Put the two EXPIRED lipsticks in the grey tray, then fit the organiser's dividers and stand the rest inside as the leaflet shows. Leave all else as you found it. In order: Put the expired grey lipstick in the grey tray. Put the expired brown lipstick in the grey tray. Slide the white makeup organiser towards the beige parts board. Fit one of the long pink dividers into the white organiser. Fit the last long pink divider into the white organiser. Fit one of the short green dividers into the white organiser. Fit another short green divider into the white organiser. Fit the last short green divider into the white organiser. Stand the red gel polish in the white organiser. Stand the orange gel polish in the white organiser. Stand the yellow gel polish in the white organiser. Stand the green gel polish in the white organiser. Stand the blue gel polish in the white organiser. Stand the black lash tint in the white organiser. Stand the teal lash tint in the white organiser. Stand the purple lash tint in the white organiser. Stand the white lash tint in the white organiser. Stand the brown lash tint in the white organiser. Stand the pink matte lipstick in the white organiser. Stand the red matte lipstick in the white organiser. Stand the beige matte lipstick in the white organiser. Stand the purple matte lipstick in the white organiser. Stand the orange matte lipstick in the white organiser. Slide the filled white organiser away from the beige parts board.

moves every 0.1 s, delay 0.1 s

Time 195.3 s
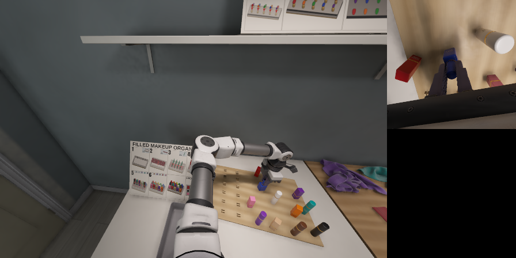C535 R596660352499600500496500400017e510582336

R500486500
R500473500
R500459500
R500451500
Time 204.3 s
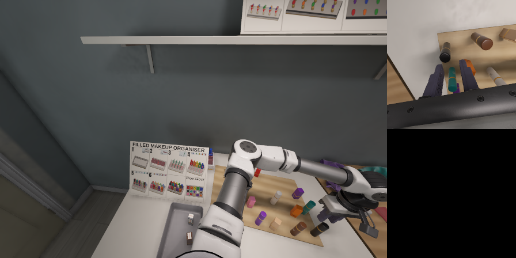C535 R629646302499600500401499512030e544580326

R503500497
hold
hold
hold
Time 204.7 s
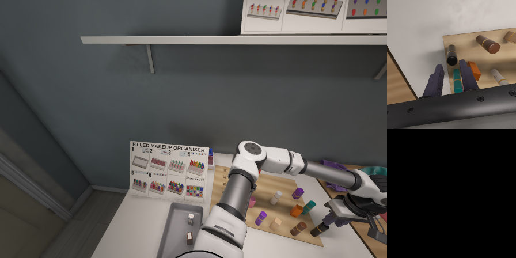C535 R631646300499600500401499512030e546580324

R499508501
R499516502500500499500
R499521502e498515501
R500521501
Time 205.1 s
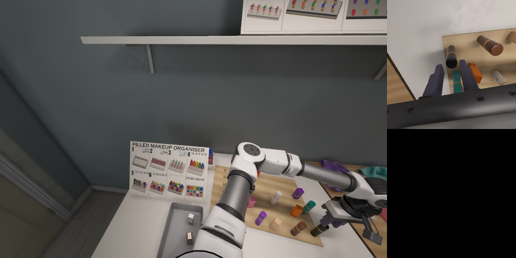C535 R631650301500600500401500512030e545582325

R500520500
R500516500
R500510500
R500505500
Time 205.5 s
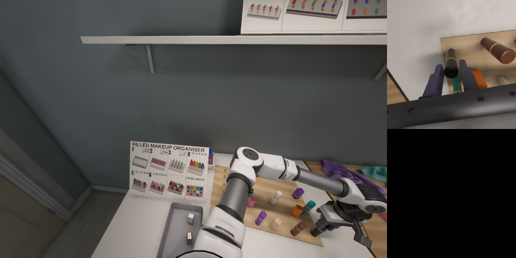C535 R631658301500600500401500512030e545587325

hold
hold
hold
R500500500500500500470
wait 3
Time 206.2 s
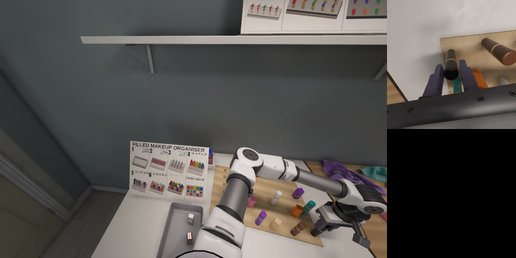C535 R631659301500600500401500512030e545587324

hold
hold
R500495500
R500485500
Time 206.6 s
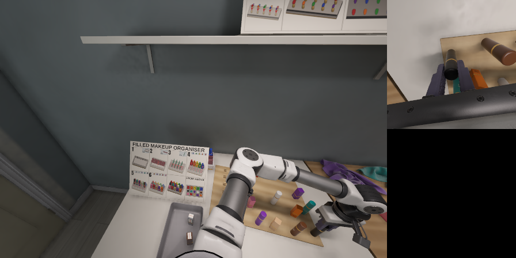C535 R631659301500600500401500512022e545587324

R500471500
R500458500
R497450502
R493448506500499500500
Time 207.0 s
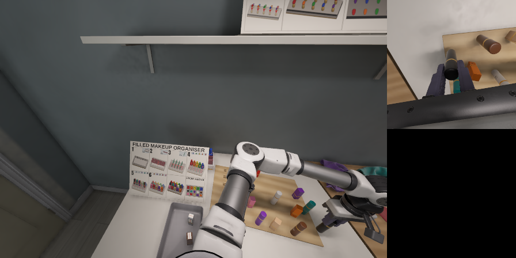C535 R631644301500600500401500512022e545581325

R484455515499495500500
R474467526499490500500
R466480535500487501500
R462490539500486501500
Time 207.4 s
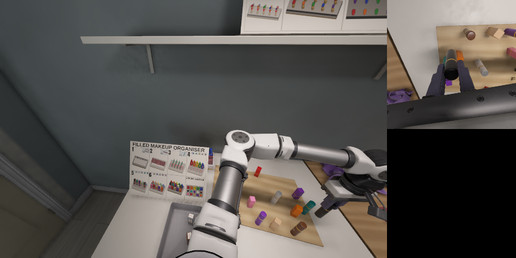C535 R622627309501600500400501502022e537571328

R460496539500486500500
R460500539500486500500
R460502540500486501500
R461502540500486501500
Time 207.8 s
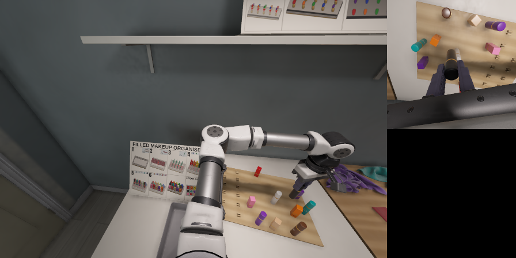C535 R605625326501600500402501480022e518570334

R461502540500486500500
R460502540500486500500
R460502540500486500500e465505500
R461502539501486501500
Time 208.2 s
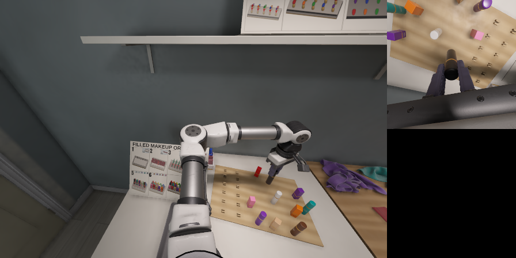C535 R588626344500600500408500460022e500570335

R461502539501486501500
R461502540500486500500
R460501540500486500500
R460501539500486500500
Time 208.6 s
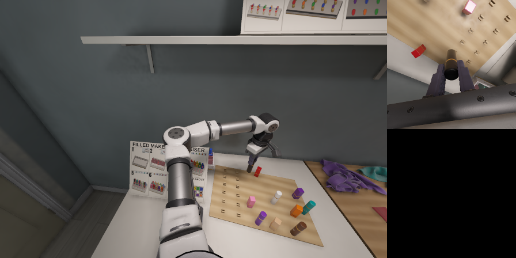C535 R571627361500600500419500442022e487571334

R461502539500486500500
R461502539500486500500
R461502539501486500500
R460502540501485500500
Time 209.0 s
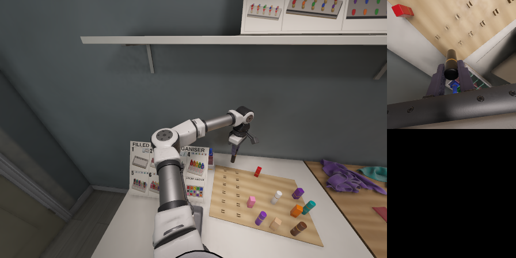C535 R553628378500600500433500426022e477572332

R460502539500486501500
R459502537500486501500
R456502532501486500500
R452501527501486500500
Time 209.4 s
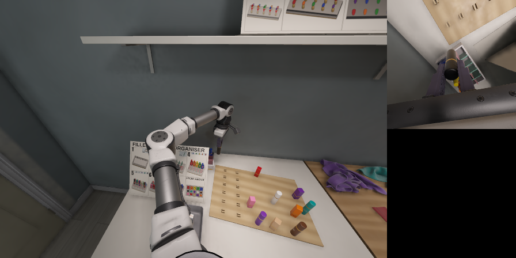C535 R535629395499600500451500413022e473573331

R448501520500486500500
R446501514500486500500
R446501509500486500500
R447501507500486500500
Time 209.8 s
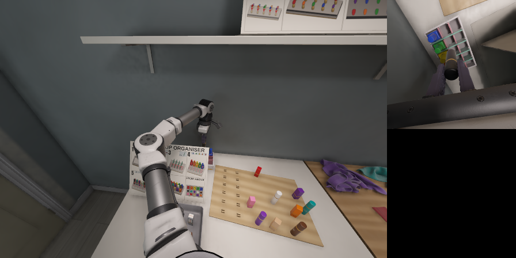C535 R513629403500600500470500404022e465573328

R455501506500488501500
R467501504500492501500
R480501502500495500500
R489500501
